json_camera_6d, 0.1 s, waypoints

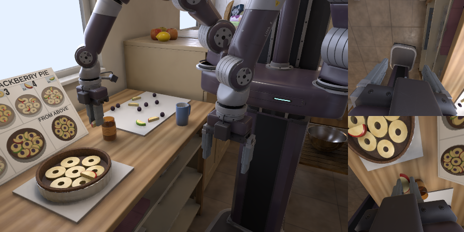R -267 16 852, 0 90 43, -86 -22 46, 21. L 129 109 624, 0 91 42, -81 -25 53, 94. Base. Camera 502, 0 -91 -42
{"right": {"position": [-0.267, 0.016, 0.852], "rotation": [-0.505, 0.370, -0.780, -0.863, -0.218, 0.456], "gripper": 0.021}, "left": {"position": [0.129, 0.109, 0.624], "rotation": [-0.586, 0.336, -0.738, -0.811, -0.247, 0.531], "gripper": 0.094}, "base": [0.000, 0.000, 0.000]}

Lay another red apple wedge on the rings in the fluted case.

{"right": {"position": [-0.277, 0.035, 0.828], "rotation": [-0.395, 0.387, -0.833, -0.919, -0.176, 0.354], "gripper": 0.016}, "left": {"position": [0.129, 0.109, 0.624], "rotation": [-0.586, 0.336, -0.738, -0.811, -0.248, 0.531], "gripper": 0.094}, "base": [0.000, 0.000, 0.001]}
